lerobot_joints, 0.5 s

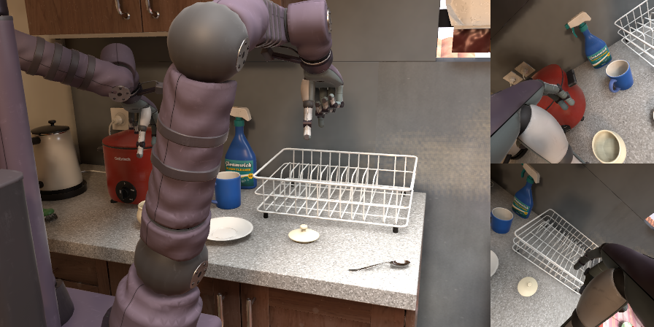R joints 6 -15 10 111 -22 49 8, 478 -328 307, 0 0 -100, 100 0 0, 82, tips 15 -25 137, 15 109 141, 6 35 80, -9 32 70, -22 32 63. L joints -29 1 1 123 -57 48 71, 524 123 226, -1 0 -100, -98 -19 1, 111, tips 15 21 139, 24 -105 141, 6 -105 140, -9 -32 70, -22 -32 62. Torso joints 518. Camera -568 -571 545, 89 35 -28, 35 -93 -3
{"right_j1.pos": 5.6, "right_j2.pos": -14.9, "right_j3.pos": 10.3, "right_j4.pos": 110.5, "right_j5.pos": -22.0, "right_j6.pos": 49.2, "right_j7.pos": 7.8, "right_grip.pos": 72, "right_thumb_x.pos": 15.1, "right_thumb_y.pos": -24.7, "right_thumb_z.pos": 137.3, "right_index_x.pos": 14.9, "right_index_y.pos": 109.4, "right_index_z.pos": 140.6, "right_middle_x.pos": 6.3, "right_middle_y.pos": 35.1, "right_middle_z.pos": 79.7, "right_ring_x.pos": -9.1, "right_ring_y.pos": 31.8, "right_ring_z.pos": 70.3, "right_little_x.pos": -22.3, "right_little_y.pos": 31.7, "right_little_z.pos": 63.0, "left_j1.pos": -29.2, "left_j2.pos": 1.4, "left_j3.pos": 0.9, "left_j4.pos": 123.4, "left_j5.pos": -57.0, "left_j6.pos": 48.3, "left_j7.pos": 71.3, "left_grip.pos": 98, "left_thumb_x.pos": 15.3, "left_thumb_y.pos": 21.1, "left_thumb_z.pos": 138.7, "left_index_x.pos": 23.8, "left_index_y.pos": -105.3, "left_index_z.pos": 140.7, "left_middle_x.pos": 5.9, "left_middle_y.pos": -105.2, "left_middle_z.pos": 140.5, "left_ring_x.pos": -9.0, "left_ring_y.pos": -32.0, "left_ring_z.pos": 70.4, "left_little_x.pos": -22.4, "left_little_y.pos": -31.7, "left_little_z.pos": 62.1, "t1.pos": 518.2}

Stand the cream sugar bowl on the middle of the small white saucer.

{"right_j1.pos": 5.6, "right_j2.pos": -14.9, "right_j3.pos": 10.3, "right_j4.pos": 110.5, "right_j5.pos": -22.1, "right_j6.pos": 49.2, "right_j7.pos": 7.8, "right_grip.pos": 72, "right_thumb_x.pos": 15.1, "right_thumb_y.pos": -24.4, "right_thumb_z.pos": 137.4, "right_index_x.pos": 15.2, "right_index_y.pos": 109.3, "right_index_z.pos": 140.6, "right_middle_x.pos": 6.3, "right_middle_y.pos": 35.0, "right_middle_z.pos": 79.6, "right_ring_x.pos": -8.9, "right_ring_y.pos": 31.5, "right_ring_z.pos": 70.5, "right_little_x.pos": -22.6, "right_little_y.pos": 31.7, "right_little_z.pos": 63.6, "left_j1.pos": -24.5, "left_j2.pos": 9.4, "left_j3.pos": -4.6, "left_j4.pos": 136.2, "left_j5.pos": -83.8, "left_j6.pos": 36.0, "left_j7.pos": 100.6, "left_grip.pos": 98, "left_thumb_x.pos": 15.2, "left_thumb_y.pos": 21.0, "left_thumb_z.pos": 138.6, "left_index_x.pos": 23.7, "left_index_y.pos": -105.3, "left_index_z.pos": 140.7, "left_middle_x.pos": 5.9, "left_middle_y.pos": -105.4, "left_middle_z.pos": 140.5, "left_ring_x.pos": -9.1, "left_ring_y.pos": -32.8, "left_ring_z.pos": 70.5, "left_little_x.pos": -22.5, "left_little_y.pos": -31.7, "left_little_z.pos": 62.1, "t1.pos": 518.3}
